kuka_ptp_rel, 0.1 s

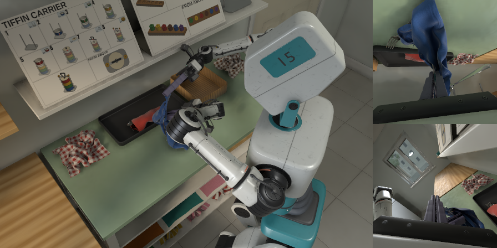R joints 104 57 -110 97 1 38 -40, 535 -76 1065, 23 96 -17, 58 -28 -76, 2. L joints 111 -9 -118 99 48 -82 123, 548 -70 930, 87 4 -49, -4 100 0, 8. Torso joints 290. Base. Camera 51 764 1942, 29 -61 -74, -90 -43 0

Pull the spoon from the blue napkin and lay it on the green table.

R: PTP_REL {A1 0.12, A2 0.00, A3 0.01, A4 0.05, A5 -0.05, A6 -0.04, A7 0.15}
R: GRIP(0.0)
L: GRIP(0.0)
